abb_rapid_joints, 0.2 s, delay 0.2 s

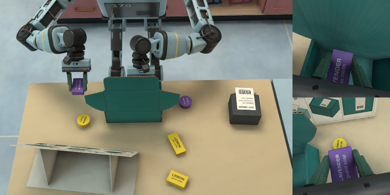R joints 92 40 -48 116 -136 99 54, 587 -217 150, 61 -1 -79, -1 -100 0, 49. L joints 108 18 -71 97 -136 95 70, 617 44 136, 59 0 -81, 1 -100 0, 41. Torso joints 355. Base. Camera 1541 74 1427, -58 -1 -82, 1 100 -1
T_ROB_R: MoveAbsJ [91.7,40.2,-48.1,116.2,-135.8,99.2,53.7], vmax, fine, tool0;
T_ROB_R: g_MoveTo 49.1;
T_ROB_L: MoveAbsJ [108.2,17.5,-71.4,96.9,-135.8,94.8,69.9], vmax, fine, tool0;
T_ROB_L: g_MoveTo 41.0;
Set_torso [355.3];
Set_base [0.0,0.0,0.0];

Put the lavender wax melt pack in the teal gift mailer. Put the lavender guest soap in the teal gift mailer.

T_ROB_R: g_MoveTo 40.4;
T_ROB_L: MoveAbsJ [106.2,18.0,-72.5,96.2,-137.6,92.5,69.9], vmax, fine, tool0;
T_ROB_L: g_MoveTo 31.9;
Set_base [0.1,0.1,0.0];
